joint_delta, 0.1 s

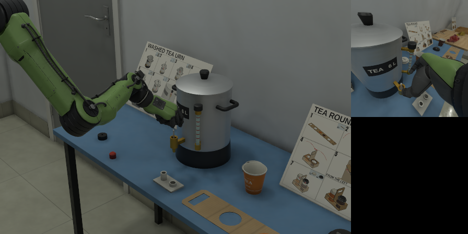R joints -8 41 101 -70 109, 463 -472 199, 47 4 -88, 9 -100 0, 33, tips 15 14 124, 15 80 125, 6 43 74, -10 40 66. Torso joints 838. Base. Camera -993 -1206 1026, 80 40 -44, 44 -90 -1

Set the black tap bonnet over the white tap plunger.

R492516552424546501t500500500i500500500m500500500r500500500 B500500500
